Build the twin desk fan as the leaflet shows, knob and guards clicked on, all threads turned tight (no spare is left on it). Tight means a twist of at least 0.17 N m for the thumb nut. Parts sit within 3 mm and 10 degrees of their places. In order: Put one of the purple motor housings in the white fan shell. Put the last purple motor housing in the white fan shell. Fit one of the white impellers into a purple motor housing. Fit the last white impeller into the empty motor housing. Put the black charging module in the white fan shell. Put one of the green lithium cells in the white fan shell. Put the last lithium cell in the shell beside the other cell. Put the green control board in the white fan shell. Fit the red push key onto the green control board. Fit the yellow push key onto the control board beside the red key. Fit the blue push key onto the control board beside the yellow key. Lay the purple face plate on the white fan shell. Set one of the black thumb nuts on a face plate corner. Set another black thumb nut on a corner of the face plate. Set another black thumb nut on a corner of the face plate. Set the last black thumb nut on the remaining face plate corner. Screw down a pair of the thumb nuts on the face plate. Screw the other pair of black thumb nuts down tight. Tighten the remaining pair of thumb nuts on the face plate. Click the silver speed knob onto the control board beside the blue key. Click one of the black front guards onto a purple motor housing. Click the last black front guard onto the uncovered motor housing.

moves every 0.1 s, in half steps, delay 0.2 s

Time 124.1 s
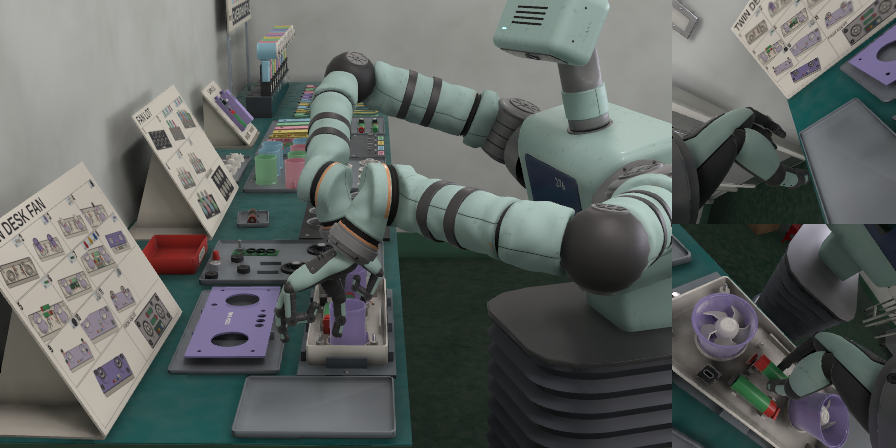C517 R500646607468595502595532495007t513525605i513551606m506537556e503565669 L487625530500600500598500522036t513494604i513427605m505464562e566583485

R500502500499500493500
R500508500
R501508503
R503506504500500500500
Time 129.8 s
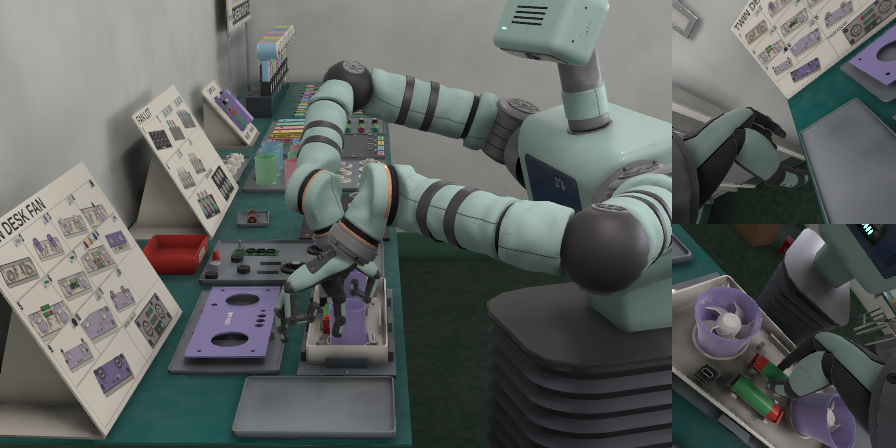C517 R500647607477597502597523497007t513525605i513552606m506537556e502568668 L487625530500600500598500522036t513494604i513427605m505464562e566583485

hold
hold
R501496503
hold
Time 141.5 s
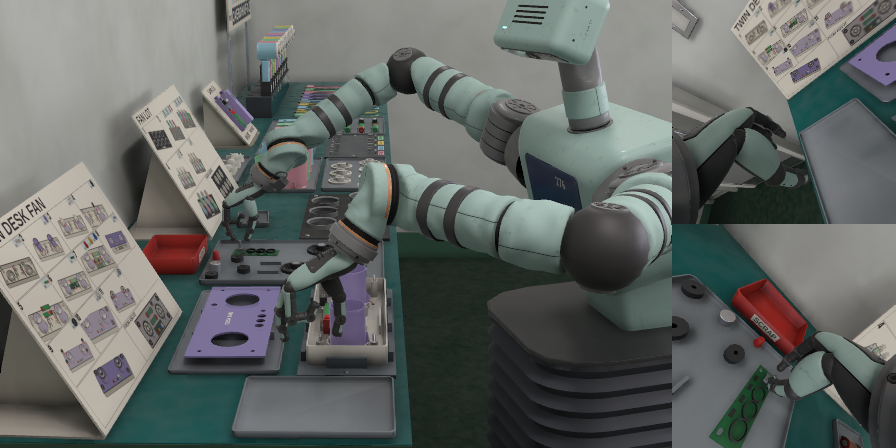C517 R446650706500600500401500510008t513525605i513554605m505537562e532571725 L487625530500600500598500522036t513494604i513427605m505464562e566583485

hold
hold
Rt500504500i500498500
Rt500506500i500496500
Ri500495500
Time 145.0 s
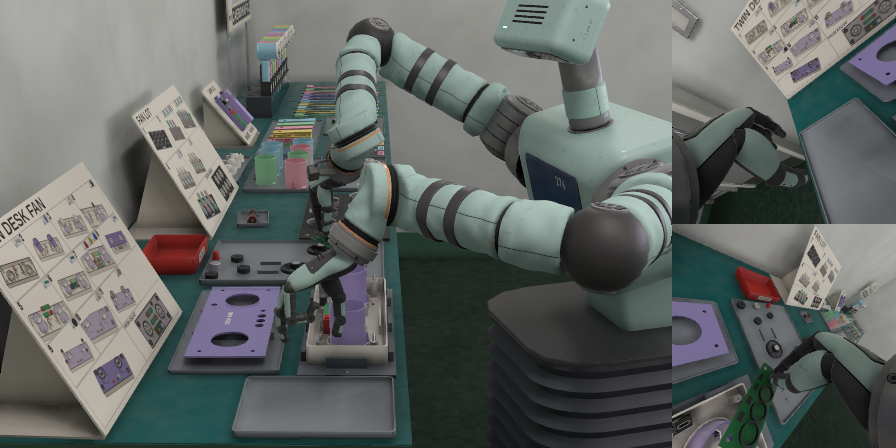C517 R491625642499600500461500592000t513533605i514547606m505537557e512552687 L487625530500600500598500522036t513494604i513427605m505464562e566583485

R564508414498542499500
R549520435499532497500
R530542464499518497500
R514560487498508499500
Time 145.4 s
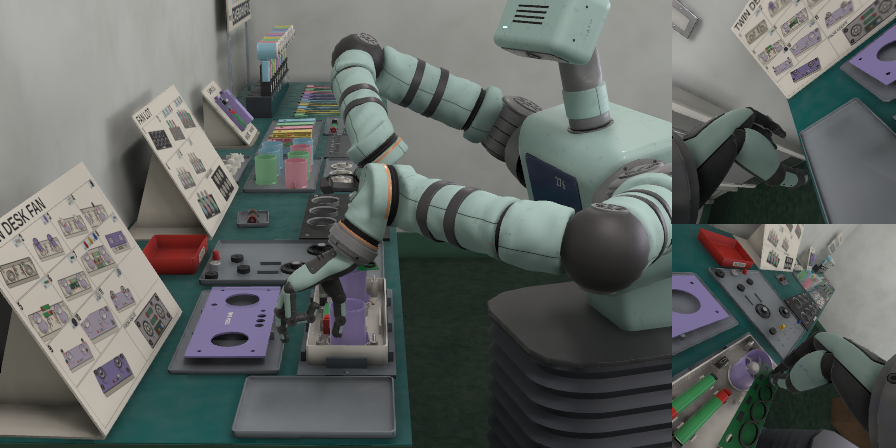C517 R506626620499600500495500600000t513533605i514547606m505537557e506558664 L487625530500600500598500522036t513494604i513427605m505464562e566583485

R505560498
R504548502
R504528502
R502512501
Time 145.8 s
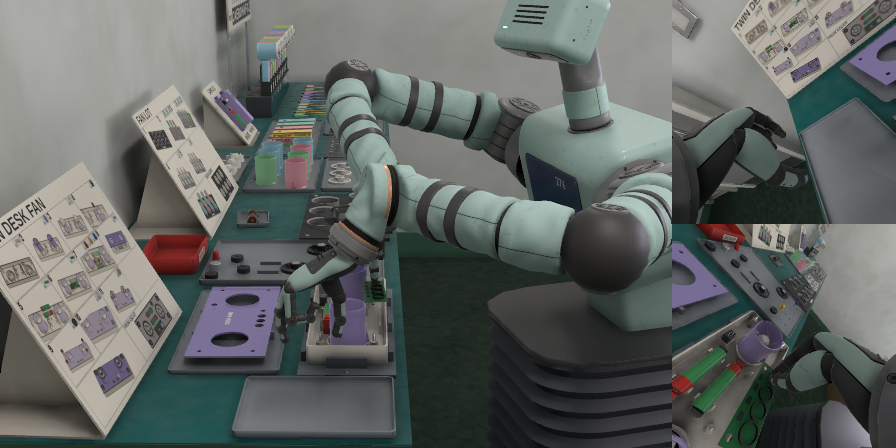C517 R510638615500600501504499600000t513533605i514547606m505537557e502568657 L487625530500600500598500522036t513494604i513427605m505464562e566583485

R501506503
R501506503
R501504503
R502502501
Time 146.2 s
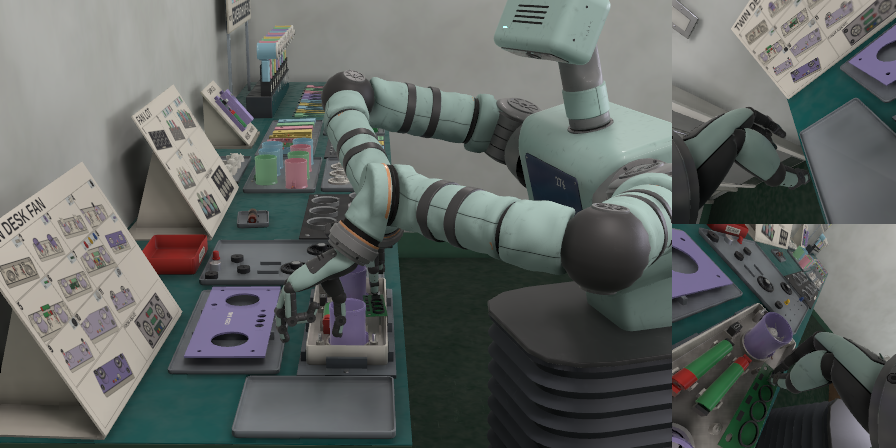C517 R510643615500600500504500600000t513533605i514547606m505537557e502572657 L487625530500600500598500522036t513494604i513427605m505464562e566583485

hold
hold
hold
hold
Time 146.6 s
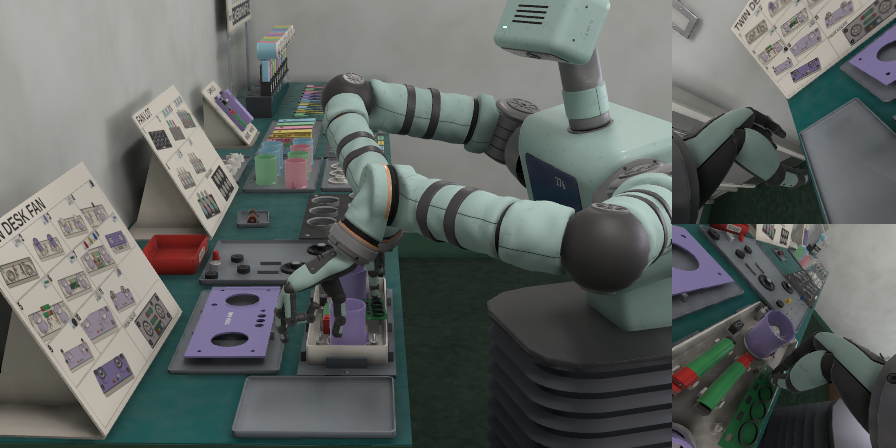C517 R510644615500600500504500600000t513533605i514547606m505537557e501572656 L487625530500600500598500522036t513494604i513427605m505464562e566583485

hold
hold
hold
hold
hold
R501498507
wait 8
R502498501501506503500
R500498500500512504500
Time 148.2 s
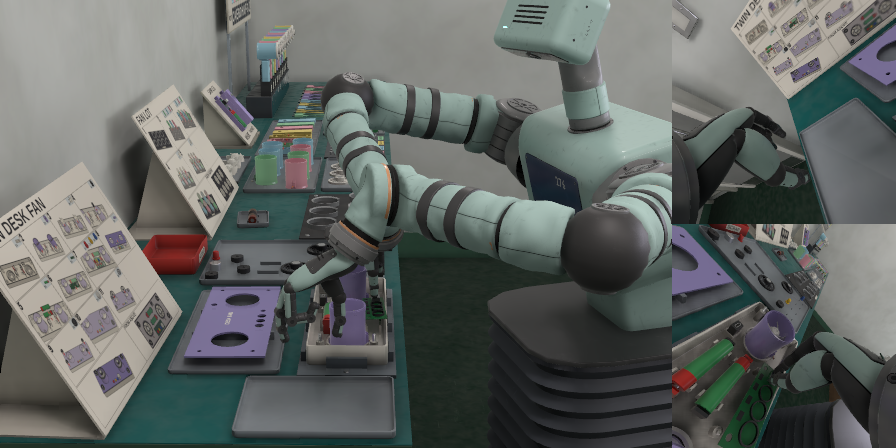C517 R510644615500600500504500600000t513533605i514547606m505537557e501572657 L487625530500600500598500522036t513494604i513427605m505464562e566583485

R499502502500510504500
R501508503501506503500
R501512503499504502500
R501510503
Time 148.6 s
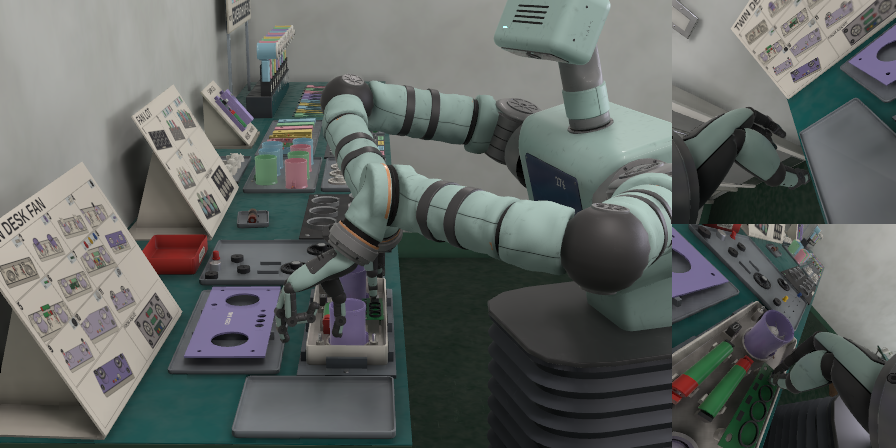C517 R510644615498600501510500599000t513533605i514547606m505537557e501573657 L487625530500600500598500522036t513494604i513427605m505464562e566583485

hold
R504500502
hold
hold
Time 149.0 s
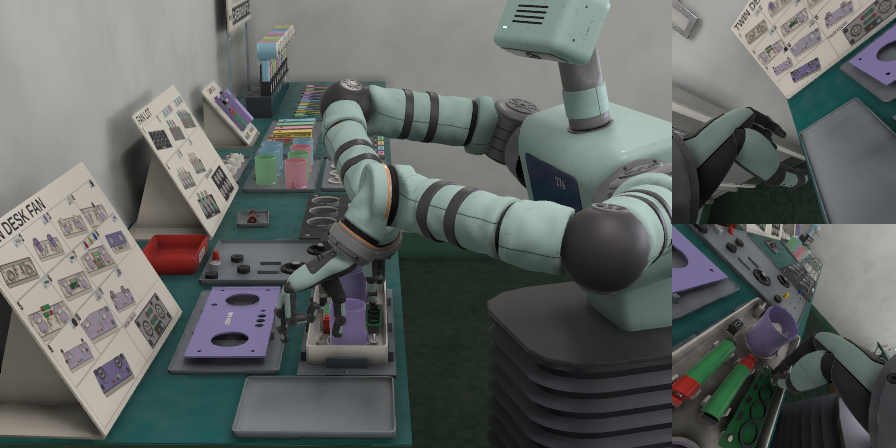C517 R510647615497600500512500599000t513533605i514547606m505537557e501575657 L487625530500600500598500522036t513494604i513427605m505464562e566583485

R501498503
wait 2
Rt500503499i500497499
Rt500501500i500500501
Rt500499500i500501500
Rt500498500i500502500
Rt500498500i500503500
Rt501497500i500503500
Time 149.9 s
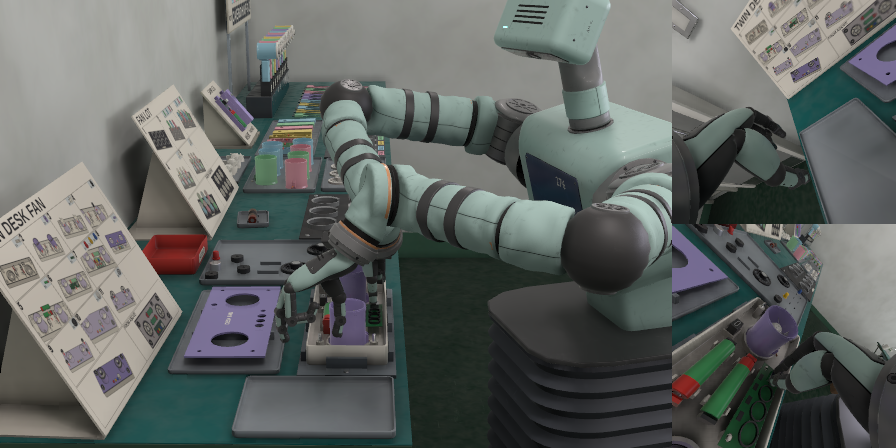C517 R510646615497600500512500599000t513531605i514548606m505537557e501575657 L487625530500600500598500522036t513494604i513427605m505464562e566583485

Rt500494499i499507499m500500502
Rt500495500i499507499
Ri499504500
Rt500498500m500500502
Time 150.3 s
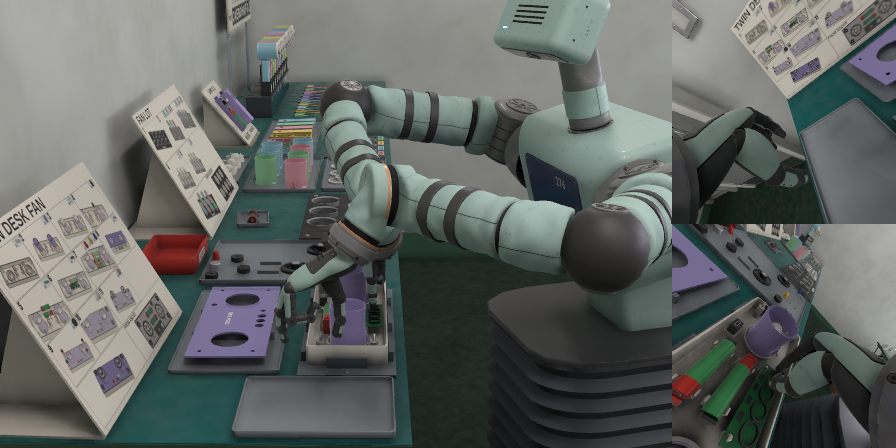C517 R510647615497600500512500599006t513527604i513553605m505537559e501575657 L487625530500600500598500522036t513494604i513427605m505464562e566583485

Ri500499500
Rm500500502
Rm500500502
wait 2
R502480501
R501460503e504480506
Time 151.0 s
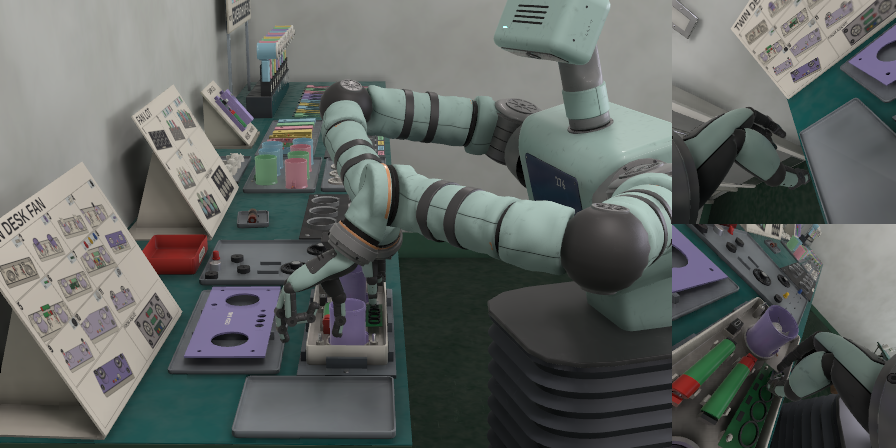C517 R510647615497600500512500599008t513525604i513554605m505537562e501575657 L487625530500600500598500522036t513494604i513427605m505464562e566583485

R499438506e508462511
R491424513t500498500i500501500e512446520
R471430535
R451450556501498498500
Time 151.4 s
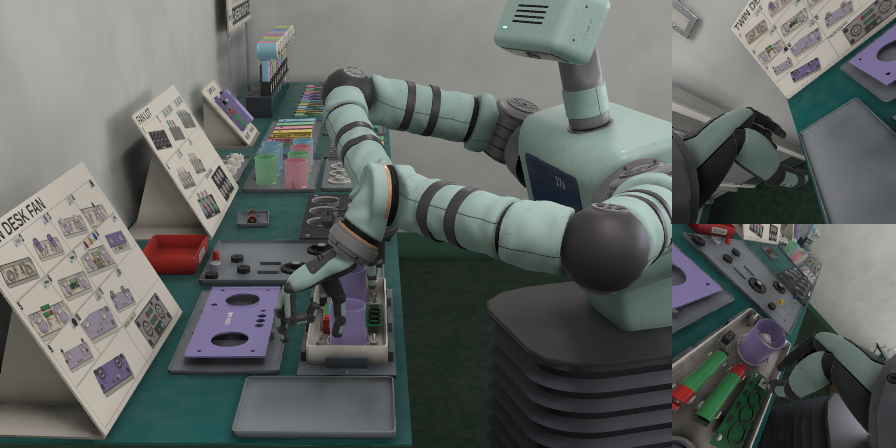C517 R509637616497600500512500599008t513525604i513554605m505537562e502570658 L487625530500600500598500522036t513494604i513427605m505464562e566583485

R434474576
R421490588
R417496592502498501500
R416498594502496501500
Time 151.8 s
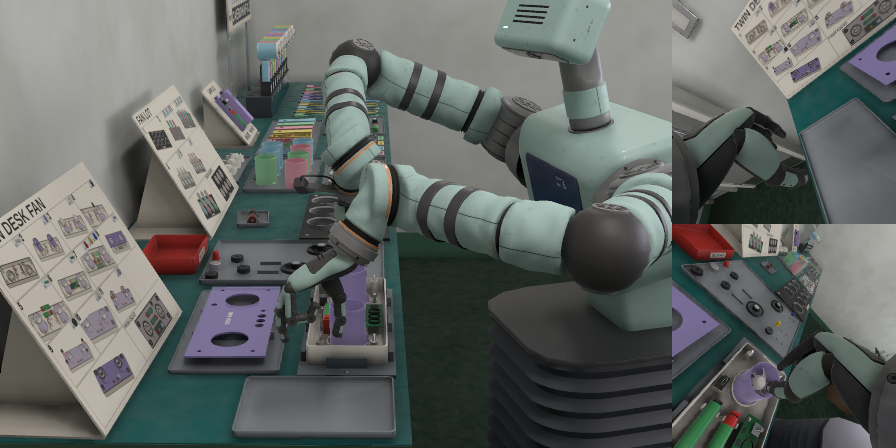C517 R495628631498600500511500599010t513523605i513555605m505537562e506559674 L487625530500600500598500522036t513494604i513427605m505464562e566583485

R418504595502496501500
R416508594
R416520594500498500500
R416530594500496500500
